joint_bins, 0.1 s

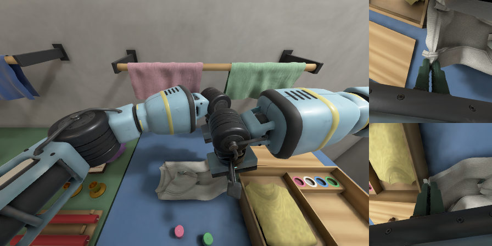R joints 137 29 -105 120 -81 93 -94, 405 -146 115, 1 -29 -96, -4 96 -29, 3. L joints 120 -4 -86 68 93 -77 -105, 528 -144 115, 1 -29 -96, -5 95 -29, 6. Torso joints 367. Base. Head 0 38. Camera 215 0 481, 79 0 -61, 0 -100 0

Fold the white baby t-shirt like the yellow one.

127 121 129 124 129 129 131 0 127 136 129 138 127 129 130 15 128 128 128 128 128 128
